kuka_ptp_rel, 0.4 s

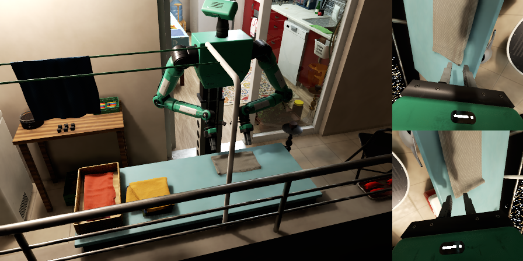R joints -27 18 -40 125 -33 -65 -41, 317 -108 857, 64 -1 -77, 77 -1 64, 28. L joints -2 36 -67 125 -26 -80 -16, 323 123 857, 63 1 -78, -78 1 -63, 28. Torso joints 808. Base. Camera 1685 -582 2013, -79 21 -58, 25 97 1

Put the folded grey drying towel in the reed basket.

R: PTP_REL {A1 -4.02, A2 -0.32, A3 -0.29, A4 -3.39, A5 -11.37, A6 8.66, A7 7.46}
R: GRIP(25.3)
L: PTP_REL {A1 -3.12, A2 -0.75, A3 -2.95, A4 -3.68, A5 -12.10, A6 3.67, A7 5.68}
